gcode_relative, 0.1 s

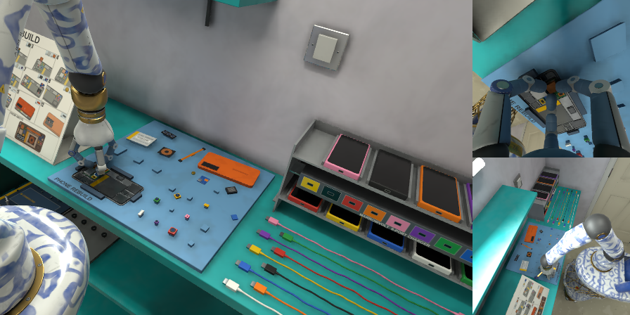R 417 165 820, 0 0 -100, 50 -86 0, 16, tips 0 -17 133, 14 8 133, -13 8 134. Base. Camera -34 -390 1375, 76 30 -57, 47 -87 17

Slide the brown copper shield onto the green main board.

G91 G1 X0.0 Y0.0 Z0.0 A0.0 B0.0 C0.0 S14.0
M100 (thumb) 0.0 -1.0 2.0
M100 (index) 1.0 1.0 1.0
M100 (middle) -1.0 1.0 1.0
